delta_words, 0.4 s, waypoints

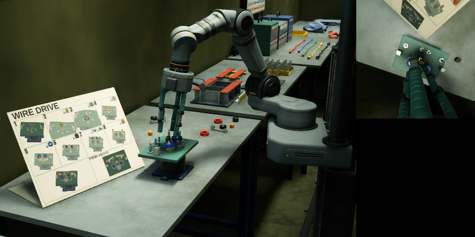R -25 538 1561, -15 99 -6, -67 -5 74, 48. Base. Camera 699, 0 31 95, 100 -1 0

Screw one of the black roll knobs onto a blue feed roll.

R right 16 down 11 away 146 tipaway 10 ccw 20 tipleft 11 B500500500
